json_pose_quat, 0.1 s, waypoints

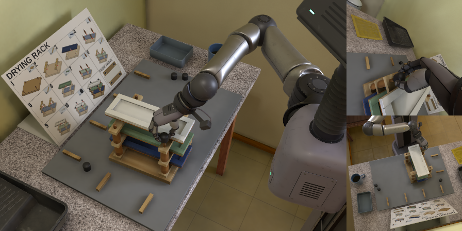R 423 -59 219, 2 2 -100, 92 40 3, 16, tips 12 25 104, 21 54 106, 5 53 105, -9 36 46. Base. Camera 208 558 1055, 19 -63 -75, -95 -31 1
{"arm": {"position": [0.423, -0.059, 0.219], "rotation": [0.006, 0.547, 0.837, 0.013], "gripper": 0.016, "thumb": [0.012, 0.025, 0.104], "index": [0.021, 0.054, 0.106], "middle": [0.005, 0.053, 0.105], "ring": [-0.009, 0.036, 0.046]}, "base": [0.000, 0.000, 0.000]}

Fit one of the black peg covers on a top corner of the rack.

{"arm": {"position": [0.422, -0.057, 0.211], "rotation": [0.007, 0.541, 0.841, 0.010], "gripper": 0.001, "thumb": [0.015, 0.047, 0.095], "index": [0.018, 0.040, 0.101], "middle": [0.005, 0.042, 0.100]}, "base": [0.000, 0.000, -0.001]}
